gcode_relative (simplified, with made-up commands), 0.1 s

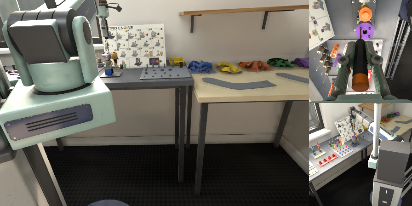R 302 533 1089, 0 0 -100, -46 -89 0, 17. Base. Camera 68 -543 1161, 39 81 -44, 89 -45 -5

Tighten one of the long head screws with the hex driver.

G91 G1 X0.0 Y0.0 Z0.0 A0.0 B0.0 C12.7 S0.0
